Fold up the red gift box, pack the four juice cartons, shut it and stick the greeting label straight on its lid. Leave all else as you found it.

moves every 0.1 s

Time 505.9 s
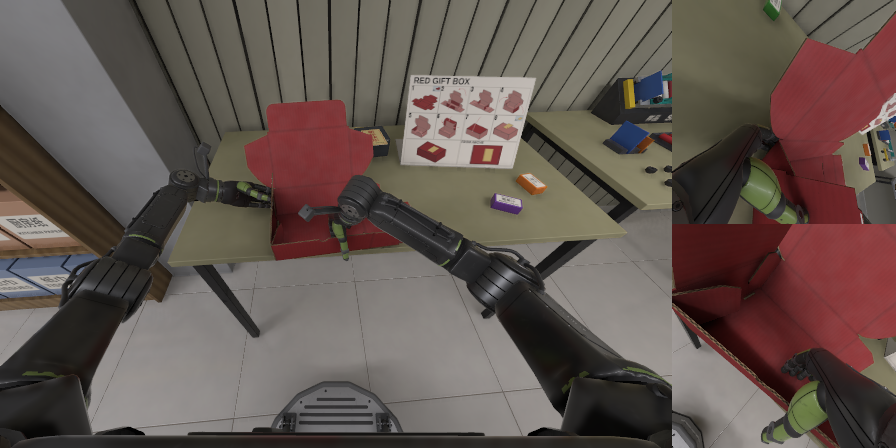C549 R504634345505597477474524594080t513497625i521590626m504594625r488594621l473596607e573598297 L453621378597517482496439421096t516508623i521394624m504394625r487393622l472396602e410593291 E500549

Rt502507502i500501500m500503501 L502499499500501502500
Rt502508502 L501495496501505506500
Rt502509502i500499501m500502501 L501491492502507509500
Rt502509501 L502488488502508511500
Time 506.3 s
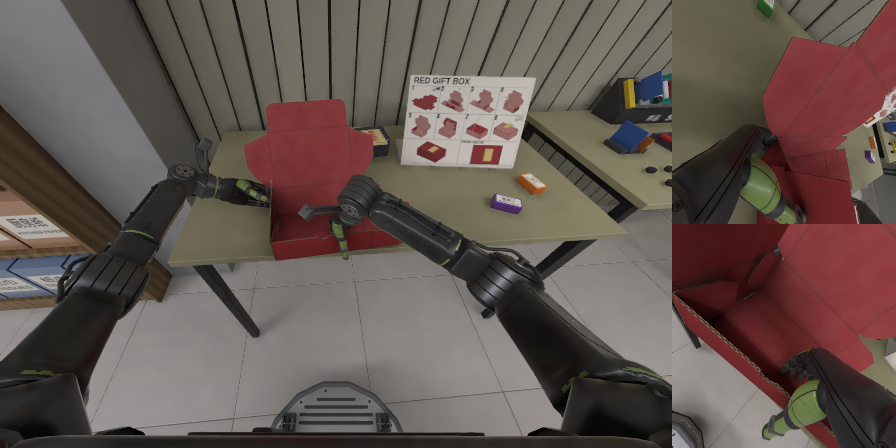C549 R504634345505597477474524594075t514501626i521590627m504593625r488594621l473596607e573598296 L453620376594524476495439421096t513507623i521394624m504394625r487393622l472396602e409591292 E500549

Rt502511500i500496499m500499500r500496500l500497501 L503488486502504511500t500501500
Rt501510500i500496499 L506492488502494507500t501501500
R503510497t501509499i500495499m500499500l500497501 L509497490503484503500t502501500
R503510497t501510498i499493499m500496500r500495500l500496502 L512500491506479501500t503502500
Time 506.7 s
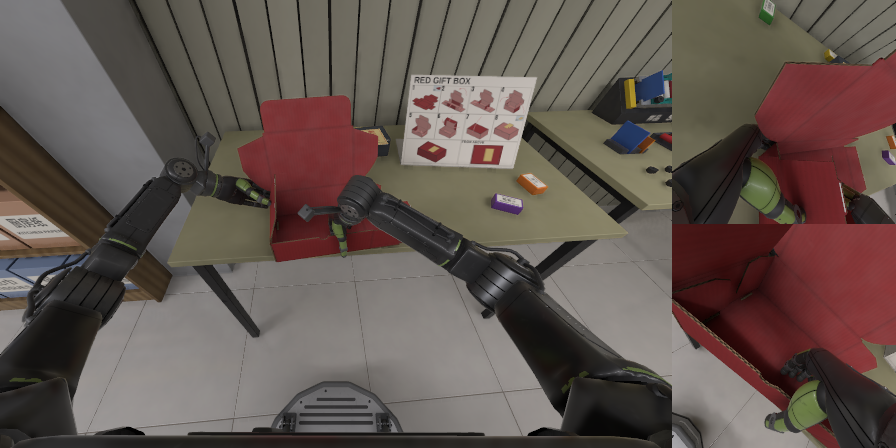C549 R504634345505597477474523594062t515512627i521587626m504590625r488591621l473593608e574598296 L455618372592535484509442419096t512506623i521394624m504394625r487392621l472396602e401593284 E500549

R503510497t501511498i499491499m500496500r500495500l500495502 L514502491510479501500t504502500r500502500e477511468
R503510497t501513497i500489499m500492500r500492500l500492501 L514504492513481501500t505503500r500501500
R503510497t502518496i500485498m500485500r500487500l500487500 L513506492515484503500
Rt502518496i500485498m500484500r500487500l500487500 L511507492516489504500t502500500
